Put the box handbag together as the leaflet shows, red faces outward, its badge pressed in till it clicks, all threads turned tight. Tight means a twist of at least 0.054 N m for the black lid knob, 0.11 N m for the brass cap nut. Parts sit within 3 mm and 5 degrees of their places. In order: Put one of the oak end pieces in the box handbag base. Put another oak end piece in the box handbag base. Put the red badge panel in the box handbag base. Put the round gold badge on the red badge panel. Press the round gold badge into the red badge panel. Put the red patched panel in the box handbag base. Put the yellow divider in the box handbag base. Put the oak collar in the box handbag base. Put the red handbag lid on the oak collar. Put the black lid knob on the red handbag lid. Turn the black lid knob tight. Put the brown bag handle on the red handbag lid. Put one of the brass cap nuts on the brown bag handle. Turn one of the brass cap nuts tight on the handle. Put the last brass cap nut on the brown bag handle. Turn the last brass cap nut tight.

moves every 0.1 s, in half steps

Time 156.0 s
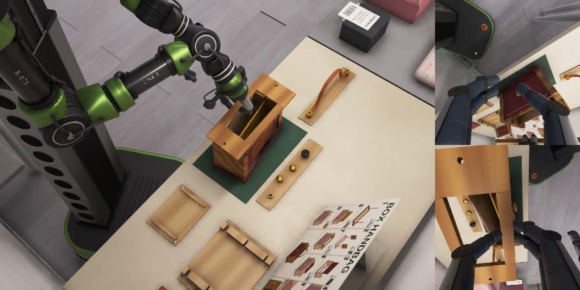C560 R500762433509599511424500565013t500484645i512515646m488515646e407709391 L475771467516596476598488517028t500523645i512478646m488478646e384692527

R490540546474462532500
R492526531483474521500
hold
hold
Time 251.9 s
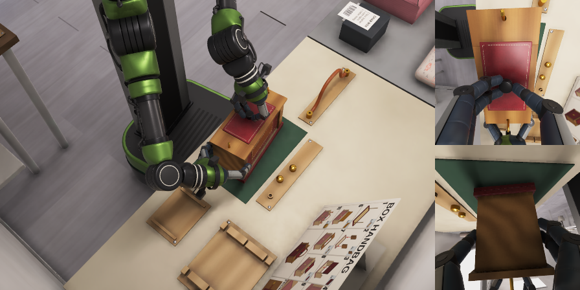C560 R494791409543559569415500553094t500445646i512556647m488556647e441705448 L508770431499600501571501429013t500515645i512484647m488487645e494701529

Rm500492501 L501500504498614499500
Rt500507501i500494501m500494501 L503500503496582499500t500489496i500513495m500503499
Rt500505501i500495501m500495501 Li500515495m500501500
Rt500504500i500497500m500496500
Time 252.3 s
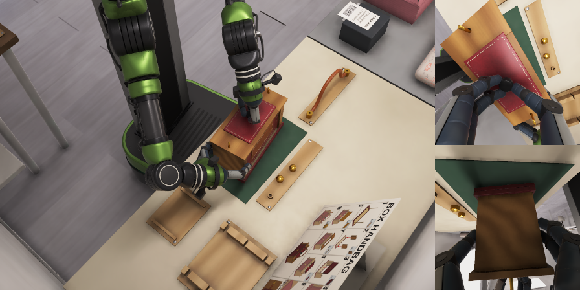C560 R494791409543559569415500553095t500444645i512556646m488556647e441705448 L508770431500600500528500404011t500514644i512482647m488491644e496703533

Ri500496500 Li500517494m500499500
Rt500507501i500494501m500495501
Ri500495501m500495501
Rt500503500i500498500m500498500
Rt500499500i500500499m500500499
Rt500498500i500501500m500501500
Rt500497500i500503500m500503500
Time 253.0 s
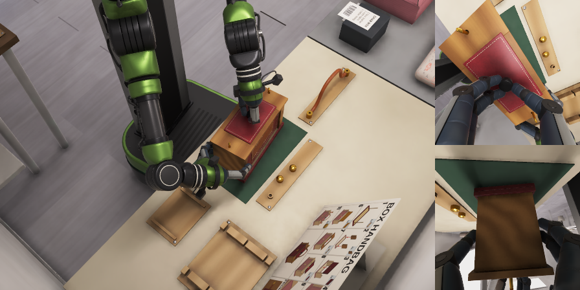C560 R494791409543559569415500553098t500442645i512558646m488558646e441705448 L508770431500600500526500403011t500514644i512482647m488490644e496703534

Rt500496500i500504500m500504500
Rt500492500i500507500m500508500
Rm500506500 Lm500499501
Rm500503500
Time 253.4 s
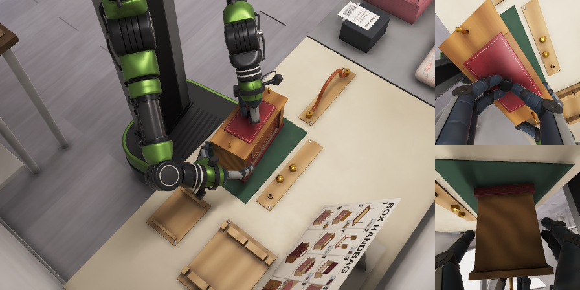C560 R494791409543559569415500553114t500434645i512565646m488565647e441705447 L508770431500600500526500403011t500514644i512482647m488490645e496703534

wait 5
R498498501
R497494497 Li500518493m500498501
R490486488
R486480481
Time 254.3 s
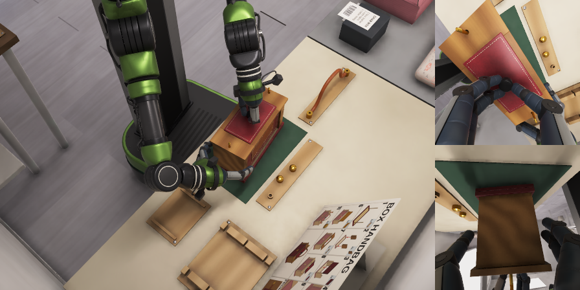C560 R493790408543559569415500553114t500434645i512565646m488565647e440705447 L508770431500600500526500403011t500514644i512482647m488490645e496703534

R483474476
R482472474
R482474474
R484478480
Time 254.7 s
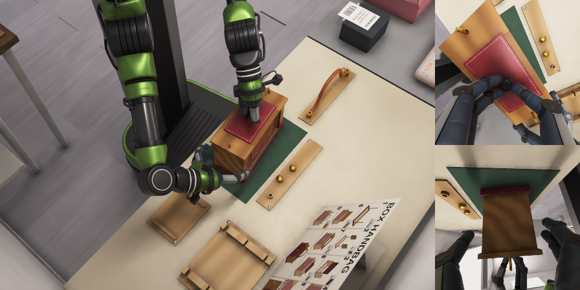C560 R490786404543559569415500553114t500434645i512565646m488565647e440705446 L508770431500600500526500403011t500514644i512482647m488490645e496703534

hold
hold
hold
hold
Rt500505500i500495500m500496500 Lt500493498i500514495
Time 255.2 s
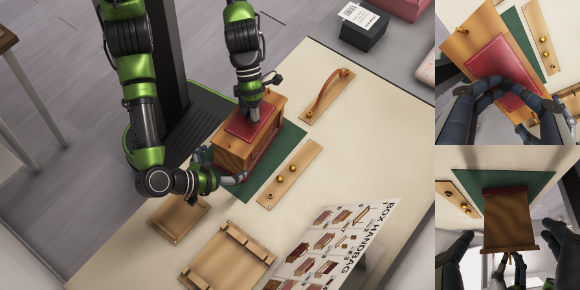C560 R489785402543559569415500553114t500434645i512565646m488565647e439704445 L508770431500600500526500403011t500514644i512482647m488490645e496703534

Rt500513500i500487500m500488500 L503500503500502500500t500497499i500505498m500499500
Rt500512500i500487500m500488500 Lt500501500i500499500
Rt500512500i500487500m500488500 Lt500502500i500498500m500498500
Rt500512500i500487500m500488500 Lt500503500i500497500m500496500
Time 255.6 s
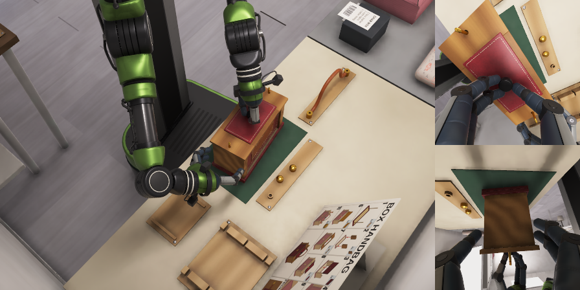C560 R489785402543559569415500553087t500447645i512551646m488552647e439704445 L508770431500600500525500403014t500516645i512480647m488489645e496703534

Rt500512500i500487500m500488500 Lt500504500i500496500m500495501
Rt500512500i500487500m500488500 Lt500507500i500494499m500488501
Rt500512500i500488500m500488500 Li500497499m500486501
Rt500512500i500488500m500488500 Lt500505500m500487501
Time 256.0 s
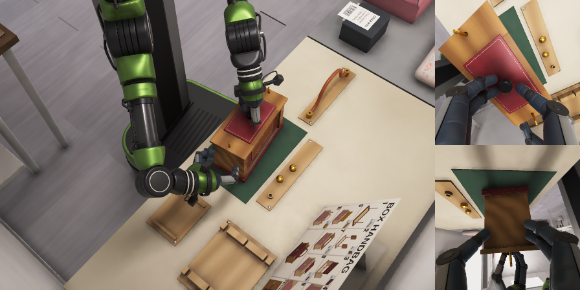C560 R490785402543559569415500553053t500464646i512534646m488536647e439704445 L509771431500600500525500403030t500523645i512475647m488477646e497703534

Rt500512500i500488500m500488500 L499500504i500501500m500496501
Rt500511500i500490500m500488500 Lt500501501m500501501
Rt500507498i500495499m500494499
Rt500502500i500498500m500497500
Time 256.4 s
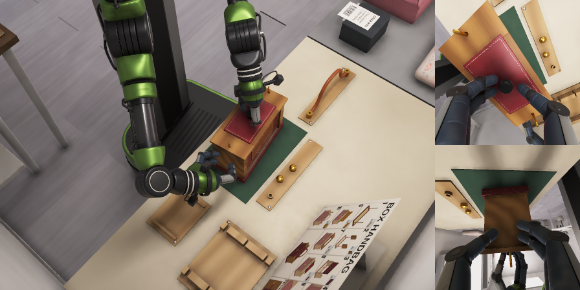C560 R489785402543559569415500553030t500476645i512523646m488524646e439704445 L509771431500600500525500403032t500525646i512476647m488475647e497703534

Rt500505499i500496500m500496499
Rt500514496i500490498m500489497
Rt500502500i500499500m500498500
Rt500496502i500502501m500502501
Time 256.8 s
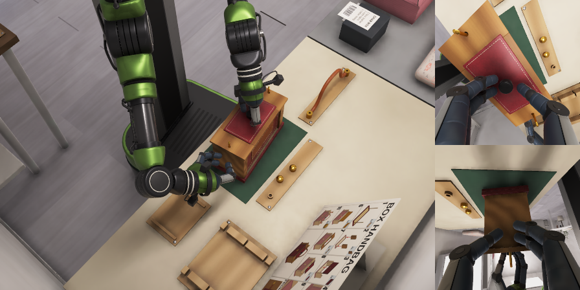C560 R489785402543559569415500553019t500483644i512519645m488519645e439704445 L509771431500600500525500403032t500525646i512476647m488476647e497703534

hold
hold
hold
R500498500498500499500t500499500 L499494502
R509498493486492496500 L501478502
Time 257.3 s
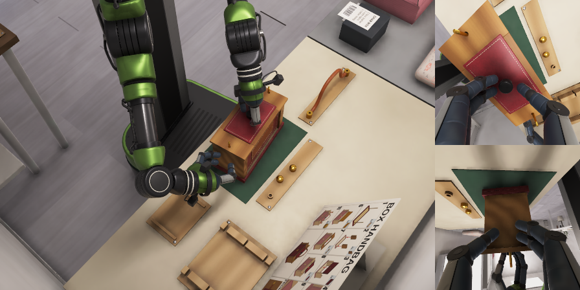C560 R489785402543559569415500553027t500477646i512521647m488522646e439704445 L509771431500600500525500403032t500525646i512476647m488476647e497703534

R517498485473480491500 L501460504501496502500
R529498477456468485500 L508452506499486511500
R539498475447456482500 L515456508496472522500
R547498476442448479500 L524466512493456535500
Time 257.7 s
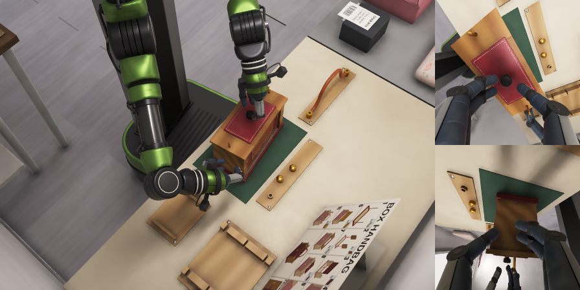C560 R493785399538569562409515538027t500477646i512521647m488522646e441704443 L510764432495600499531500405032t500525646i512476647m488476647e497703535

R555498481440442477500 L529474515490444546500
R559496488442440477500 L534480518490434553500
R563494495444438476500 L534484519489430557500
R565492503445434476500 L533486520491430557500
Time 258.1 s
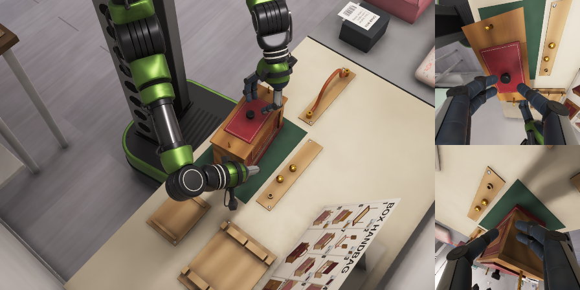C560 R504785395528585545407535493027t500477646i512521647m488522646e446702441 L515760434467593485564511424032t500525646i512476647m488476647e500704539

R569492510449432475500 L533486520491430557500
R571492516451430474500 L531488522491430558500
R572490521453430474500 L531490522493430558500
R573488525455428473500 L530492525493430558500
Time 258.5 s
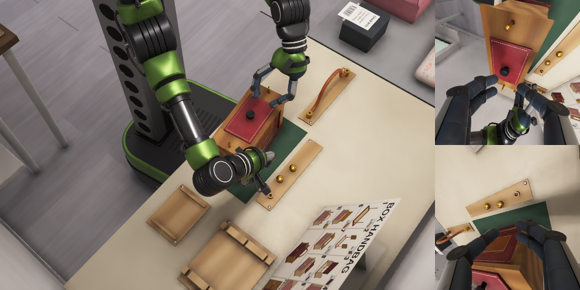C560 R514785397525591532421539453027t500477646i512521647m488522646e452701439 L519758436450580466581529449032t500525646i512476647m488476647e502706545

R573488531457428473500 L528494525496430559500
R573486538461426471500 L526496528496430559500
R570486543463426471500 L526496526498430559500
R569484545465424470500 L525498528498432561500
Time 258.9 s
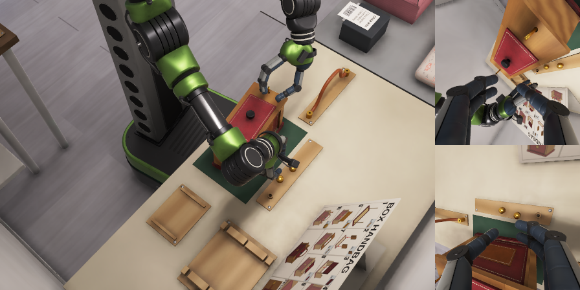C560 R526783402529593522455533417027t500477646i512521647m488522646e458700440 L523757439444561443581556481032t500525646i512476647m488476647e501707552

R566484550467424472500 L522498527498432561500
R565484555469424471500 L521502530501432562500
R562482558471422471500 L519502530501432562500
R558482559471422471500 L517504533503432562500
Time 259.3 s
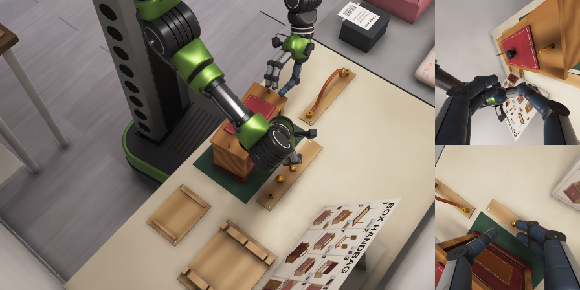C560 R538780411536591518505518402027t500477646i512521647m488522646e464699441 L528757444455540420554583512032t500525646i512476647m488476647e499708558

R554482560473422470500 L517504533503434562500
R548484561475420470500 L515506533505434563500
R544484560475420472500 L514510534506434565500
R539486558475420472500 L514510534506434565500
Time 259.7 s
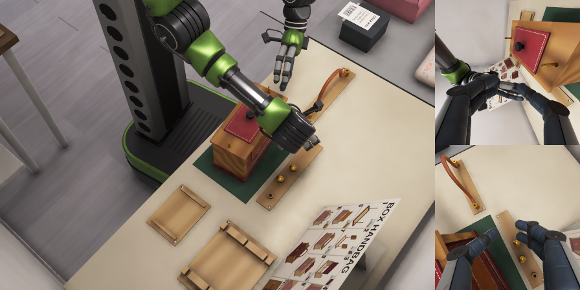C560 R547778420542588523549499413027t500477646i512521647m488522646e469697444 L531758448475530408513595527032t500525646i512476647m488476647e495709565

R534486555477420471500 L514512534508436564500
R527488551478418473500 L512512536508436564500
R522488548478418473500 L510514537510438566500
R518492541478418473500 L506516538510438566500
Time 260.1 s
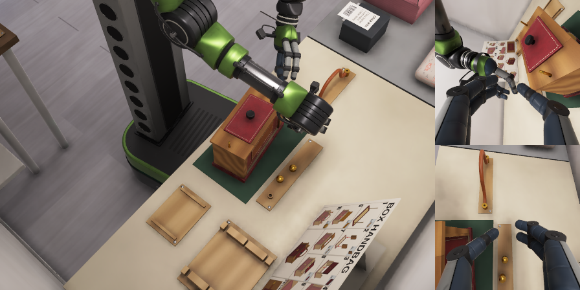C560 R551776429543584532581479445027t500477646i512521647m488522646e473697447 L534760454499530404468590528032t500525646i512476647m488476647e491709570

R514492536476420473500 L506516538512438565500
R512496530477420475500 L507520540514438567500
R509498525475418476500 L507520540514440567500
R507500517475418476500 L505522540515440568500
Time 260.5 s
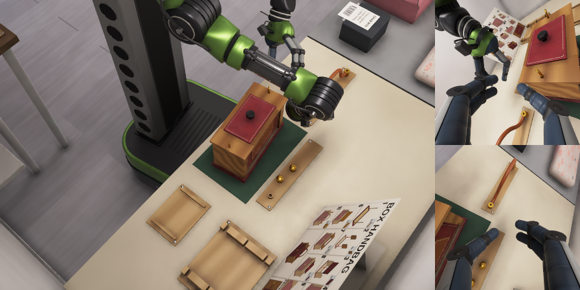C560 R553776433539583540592462490027t500477646i512521647m488522646e476696450 L535764460519540411429569516032t500525646i512476647m488476647e488708575

R506500513473418478500 L505524540515440568500
R505502511473418478500 L503526541517442568500
R507504510472418481500 L501528541519442567500
R509506510472418481500 L501528541519444569500
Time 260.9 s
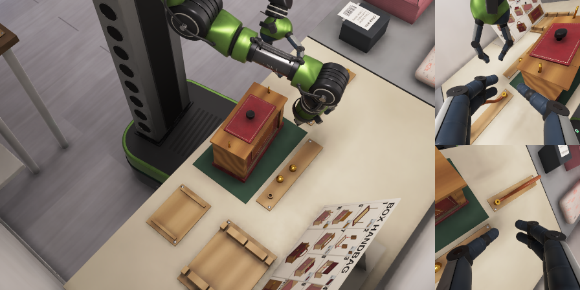C560 R555776435530585543580453538027t500477646i512521647m488522646e477697453 L536769467528558424407536493032t500525646i512476647m488476647e486708577

R512506513470418483500 L502530543519444569500
R513506517471418485500 L502532543521444569500
R517504522469418486500 L502532543521444569500
R521502530472418487500 L501532541522446571500
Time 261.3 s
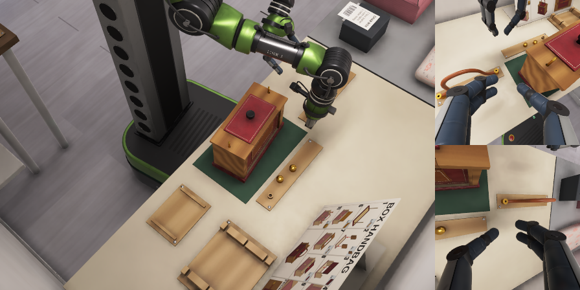C560 R557778438517590540548457576027t500477646i512521647m488522646e477697457 L537774474523577440406500465032t500525646i512476647m488476647e485708576

R525500537470418488500 L499534542522446571500
R527500546472418489500 L499534542522448571500
R530500554470418490500 L499536542522448573500
R532498564470418490500 L499536542522448573500
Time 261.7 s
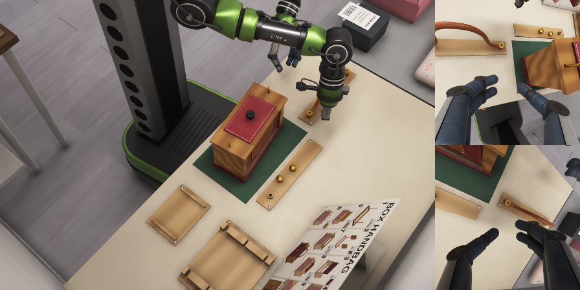C560 R561778445506595530505470595027t500477646i512521647m488522646e477698463 L537781481504589455427472437032t500525646i512476647m488476647e486708574

R533496574471418492500 L499538542524450572500
R534494586471418492500 L499536540525452574500
R535492594473418491500 L498536538525454574500
R533492603473418491500 L498536538523454575500
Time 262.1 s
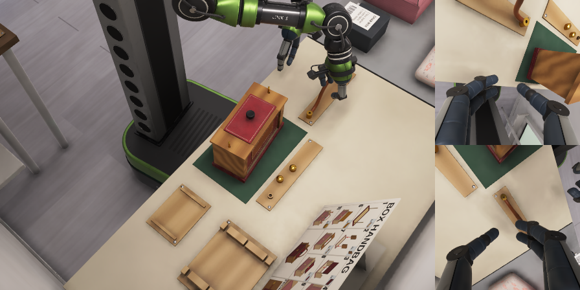C560 R567777458499599515459486590027t500477646i512521647m488522646e477699470 L536787488476591465463458417032t500525646i512476647m488476647e490709569

R530492608473420491500 L498538538523454577500
R525494599475430492500 L498536536525456576500
R521494581480442495500 L498536536525456576500
R513496553489462497500 L496536537525458576500
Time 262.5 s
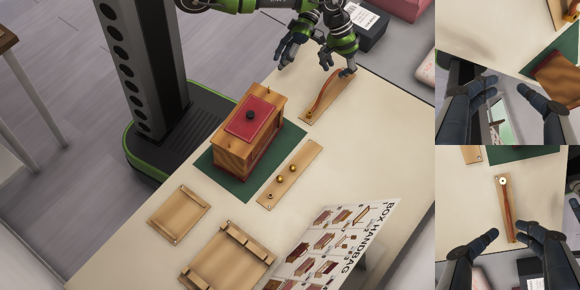C560 R572777473499600501428499569027t500477646i512521647m488522646e476700476 L535793494447578466504463407032t500525646i512476647m488476647e499709564

L495536535523458575500
R500498508499494498500 L496532530520464565500
L496526524516470551500
L496516516511482532500
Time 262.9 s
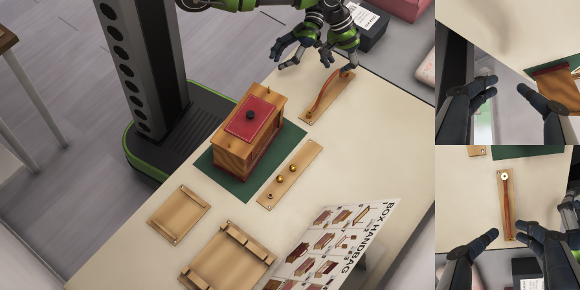C560 R573776475500600500424500565027t500477646i512521647m488522646e475700478 L534798499429559461534480408032t500525646i512476647m488476647e510707560

hold
hold
hold
hold
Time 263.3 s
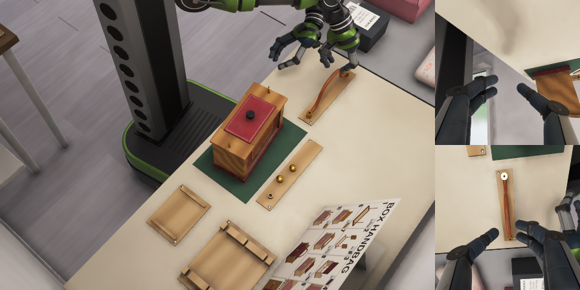C560 R572776475500600500424500565027t500477646i512521647m488522646e475700478 L534798500428557461536483408032t500525646i512476647m488476647e513706559

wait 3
R496498499 L498500499
hold
hold
R496500499
hold
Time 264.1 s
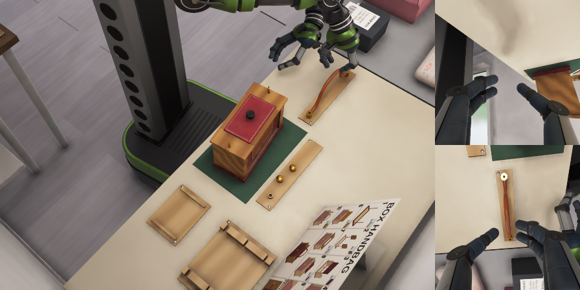C560 R572776475500600500424500565027t500477646i512521647m488522646e475700478 L534799499428557461536483408032t500525646i512476647m488476647e513706559

hold
R498498499
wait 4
R498510501
R498522501
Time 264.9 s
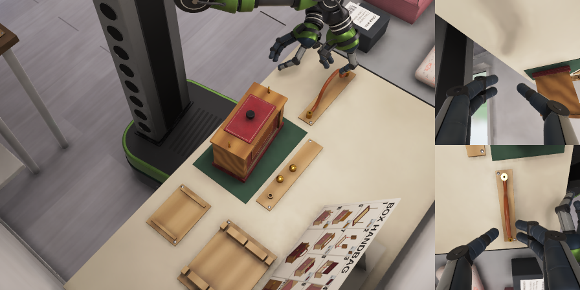C560 R572777475500600500424500565027t500477646i512521647m488522646e475700477 L534799499428557461536483408032t500525646i512476647m488476647e513706559

R498530501
R496532501
R498530499
R498528499
